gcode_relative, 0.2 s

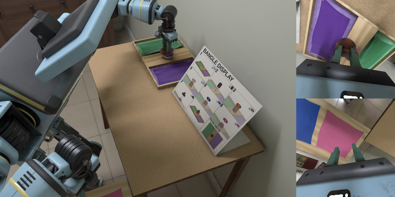R 333 -303 220, 1 1 -100, 26 97 1, 40. L 413 590 129, -1 0 -100, -76 65 1, 24. Base. Camera 595 -605 1011, -16 66 -73, 97 24 1

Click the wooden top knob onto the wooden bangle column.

T2 G91 G1 X-0.9 Y37.7 Z0.6 A0.0 B0.0 C0.0 S12.4
